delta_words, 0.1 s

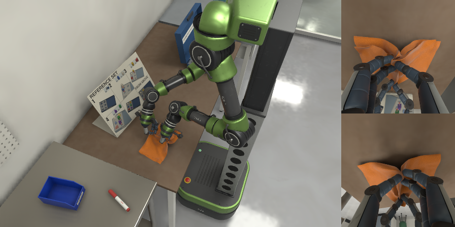R -112 1299 891, 15 98 -9, 54 0 84, 0, tips 0 0 143, 12 17 144, -12 11 147. L -41 1298 845, -15 98 10, -54 0 -84, 0, tips 0 1 142, 12 -17 145, -12 -10 147. Base. Camera 1363, -1 78 62, 100 1 0

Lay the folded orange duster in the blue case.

R left 1 up 1 away 1 tipaway 0t500517490i500495498m500479491 L right 0 tipaway 0t500486493i500508497m500519491 B500500500
